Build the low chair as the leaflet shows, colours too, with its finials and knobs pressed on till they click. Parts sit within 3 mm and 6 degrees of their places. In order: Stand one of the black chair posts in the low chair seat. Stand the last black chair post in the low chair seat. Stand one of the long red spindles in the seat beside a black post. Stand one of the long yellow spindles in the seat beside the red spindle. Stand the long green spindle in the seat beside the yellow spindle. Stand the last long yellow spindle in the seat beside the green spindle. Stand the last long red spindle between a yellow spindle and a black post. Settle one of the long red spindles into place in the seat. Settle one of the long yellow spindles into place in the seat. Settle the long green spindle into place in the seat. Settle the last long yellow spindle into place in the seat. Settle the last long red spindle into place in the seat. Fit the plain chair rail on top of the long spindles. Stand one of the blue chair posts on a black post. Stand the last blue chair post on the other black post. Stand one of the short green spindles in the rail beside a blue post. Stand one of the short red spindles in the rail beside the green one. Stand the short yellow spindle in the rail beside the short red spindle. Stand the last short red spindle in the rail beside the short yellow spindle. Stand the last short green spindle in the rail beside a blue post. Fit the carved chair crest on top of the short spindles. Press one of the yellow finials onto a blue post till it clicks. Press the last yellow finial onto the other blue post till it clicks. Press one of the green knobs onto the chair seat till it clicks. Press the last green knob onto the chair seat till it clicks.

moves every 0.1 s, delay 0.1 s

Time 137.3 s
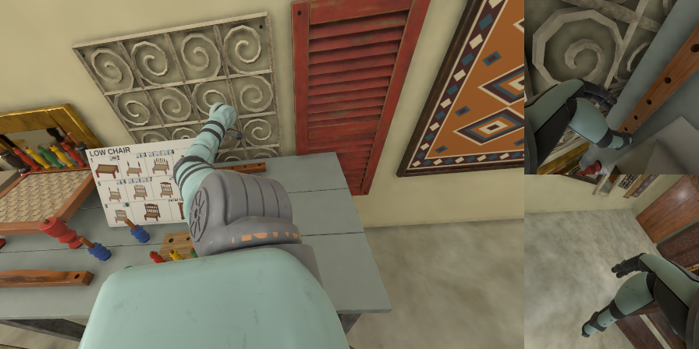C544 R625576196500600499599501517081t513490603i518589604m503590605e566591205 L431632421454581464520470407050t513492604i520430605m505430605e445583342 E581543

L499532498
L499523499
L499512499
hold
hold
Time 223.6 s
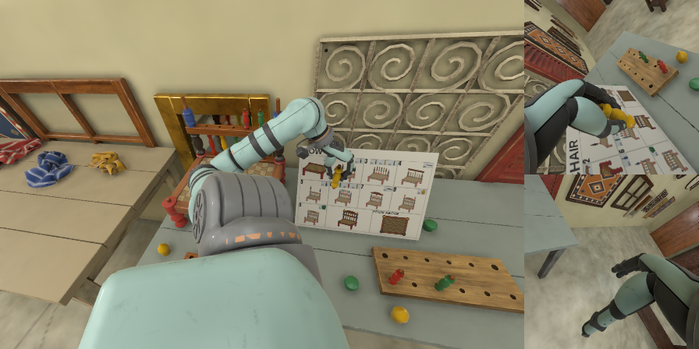C543 R633577197499600500599501516081t513490603i518589604m503590605e572593195 L540604358500600500401500514013t513472605i520446605m505448605e457592343 E581543

L462480534500484500500
L462480534501484500500
L462480534501484500500e483487495
L461480535500484500500e486488496
L460479535500484501500t500487495e487488497
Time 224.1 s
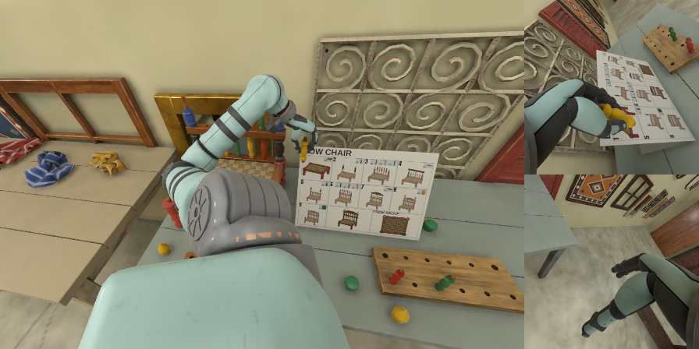C543 R634577197499600500599501516081t513490603i518589604m503590605e573594194 L520594378501600500401501484013t513472605i520446605m505448605e445586339 E581543

L461479534500484501500
L461480534501484500500
L461480535501484500500
L461479534501485501500
L461479534501485501500e498485505
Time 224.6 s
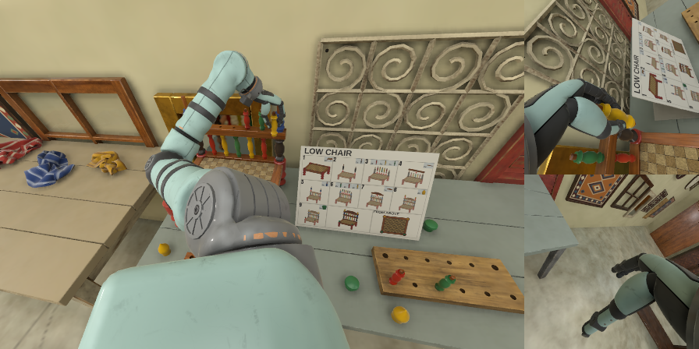C543 R634577197499600500599501516081t513490603i518589604m503590605e573593194 L499583397501600500410501456013t513472604i520446605m505448605e440578339 E581543

L461480535501486500500
L461481535500486500500
L460483535500487500500
L459488535501487501500
L460499534501488501500
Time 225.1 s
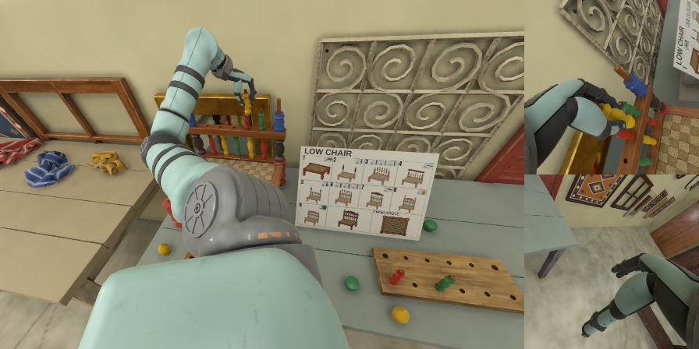C543 R634577197499600500599501516081t513490603i518589604m503590605e573594194 L478574416501600500424501435013t513472604i520446605m505448605e440568343 E581543

L464512531501489501500
L474526523501490501500
L484535513501492501500e507521499
L492533505501494500500
L497525501
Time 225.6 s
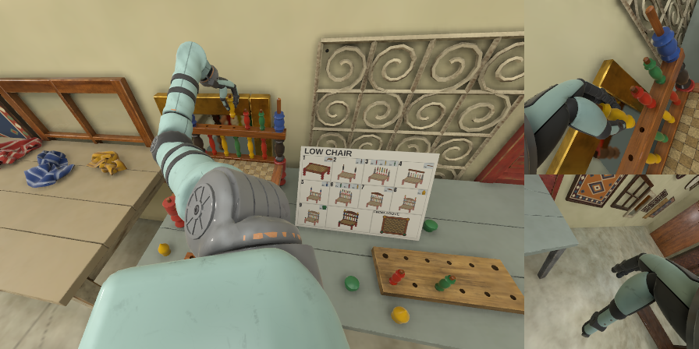C543 R634577197499600500599501516081t513490603i518589604m503590605e573594194 L464586429501600500437500422013t513472604i520446605m505447605e444569346 E581543

L499513499
L499503498
hold
hold
L498501499501500500500
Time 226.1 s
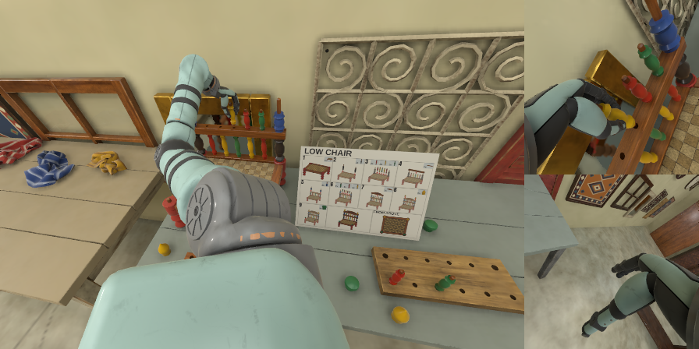C543 R634577197499600500599501516081t513490603i518589604m503590605e573594194 L464592429501600501438501421013t513472604i520446605m505447605e445574344 E581543

L497503499502500499500
L498504499
L498505499
L499505499
L500504499
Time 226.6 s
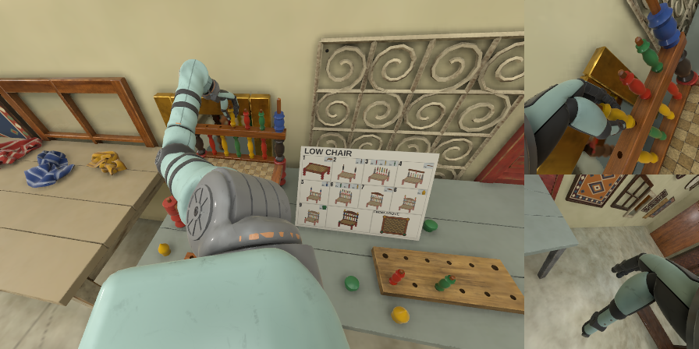C543 R634577197499600500599501516081t513490603i518589604m503590605e573594194 L463595429501600502438503421013t513472604i520446605m505447605e445576344 E581543

L500504499
L499503498
L499501498
hold
hold
Lt500494498i500503499m500504498
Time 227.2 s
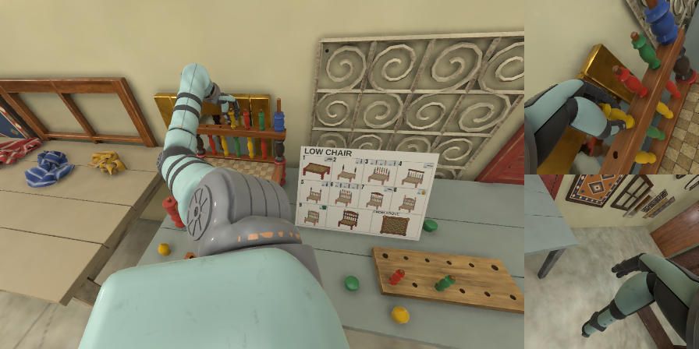C543 R634577197499600500599501516081t513490603i518589604m503590605e573594194 L463597429501600502438503421013t513472604i520446605m505448605e445578343 E581543

Lt500501500i500501500m500501500
Li500499500m500499500
Lt500501500i500498500m500498500
Lt500501500i500497500m500497500
Lt500502500i500497500m500497500
L499498499t500508500i500493500m500493500
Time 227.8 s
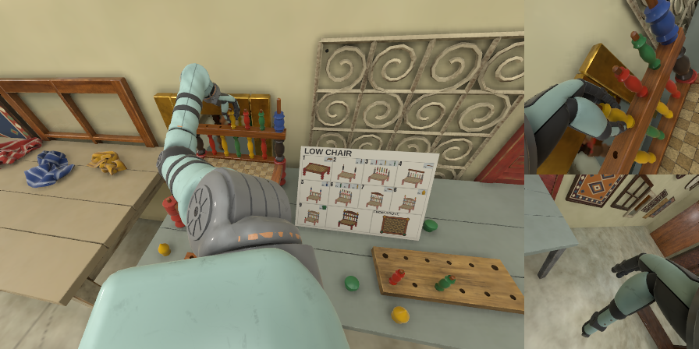C543 R634577197499600500599501516081t513490603i518589604m503590605e573594194 L463597429501600502438503421017t513474604i520444605m505445605e445578343 E581543

Li500495500
Li500497500m500496500
hold
hold
hold
hold
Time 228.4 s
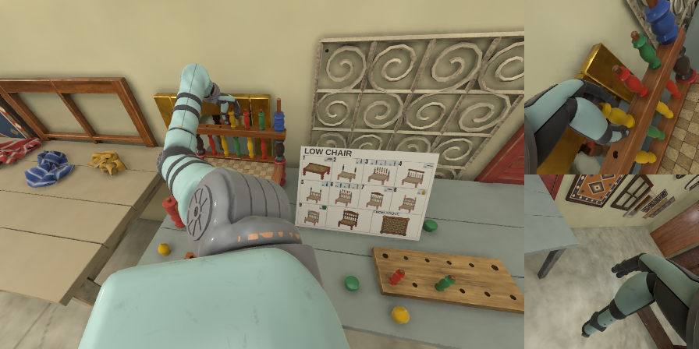C543 R634577197499600500599501516081t513490603i518589604m503590605e573594194 L463597429501600502438503421031t513482604i520439605m505439605e445577343 E581543

hold
L499491499
L500480499
L500468498
L499458498
L503452494500503500500
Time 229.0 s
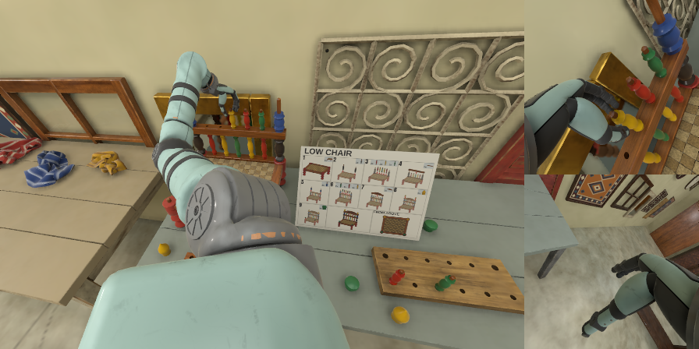C543 R634577197499600500599501516081t513490603i518589604m503590605e573594194 L463587429502600502438503421031t513482604i520439605m505439605e444573344 E581543

L510451488500506500500
L519460479500508500500e497487500
L529478469500509500500e493500495
L535495463500510500500e490510490
L536508461500511500500e491517488
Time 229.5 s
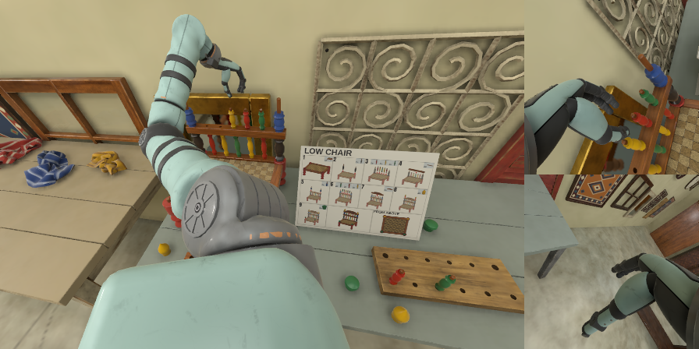C543 R634577197499600500599501516081t513490603i518589604m503590605e573594194 L474568419501600503428502430031t513482604i520439605m505439605e441563345 E581543

L536516461499512499500e494520489
L535520462499512499500e496521489
L535521462499512499500e499521491
L536521462499513499500e501520492
L535521462499514499500e503518494
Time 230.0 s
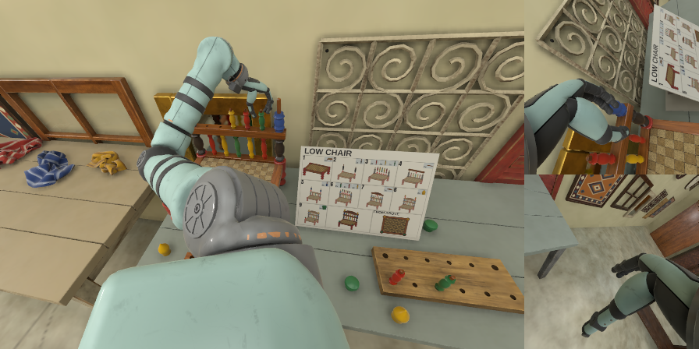C543 R634577197499600500599501516081t513490603i518589604m503590605e573593194 L494578399501600503415502447031t513482604i520439605m505439605e437574338 E581543

L535521462499514500500e506519496
L535521462499514500500
L536521462499515499500
L536520462499515499500
L536521462499514500500e514518501
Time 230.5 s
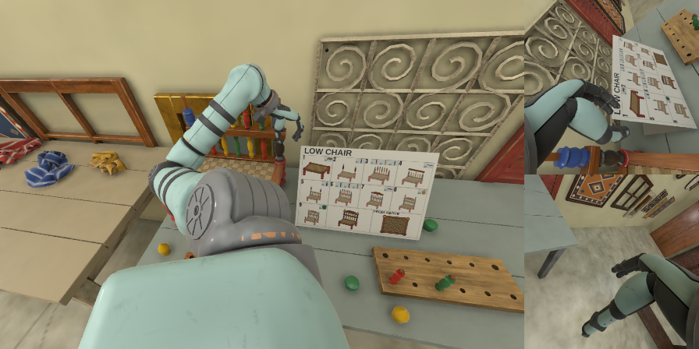C543 R634577197499600500599501516081t513490603i518589604m503590605e573593194 L513590379501600502404501472031t513482604i520439605m505439605e440583336 E581543

L536521462499514500500e517519502
L536520462500515499500e518518502
L536520462500515499500e520517503
L536520462499515499500e523517504
L536520462499515500500e526517505
